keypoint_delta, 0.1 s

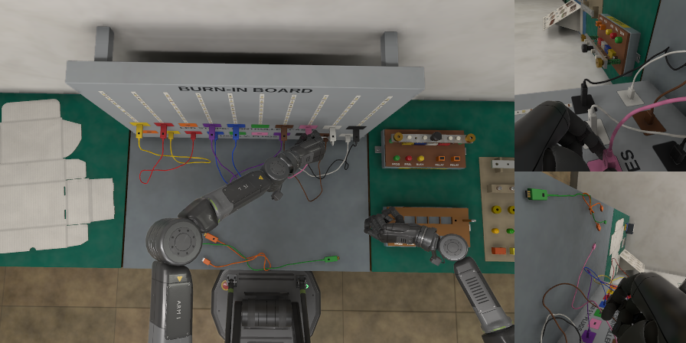R 356 1112 22, -33 59 74, -91 0 -41, 16, tips 17 25 106, 17 69 108, 7 44 74, -10 40 66, -21 39 60. L 162 1088 243, 6 65 75, -100 1 7, 3, tips 18 -34 124, 16 -60 126, 7 -45 62, -10 -43 55, -22 -42 50. Base. Camera 1275, 1 99 13, 100 -1 0

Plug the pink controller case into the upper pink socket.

R500500500504501503496501499m500500500r500500500l501500501 L499507500503490507494490507t499470486i505533483m500500501r500500500l500500500 B500500500
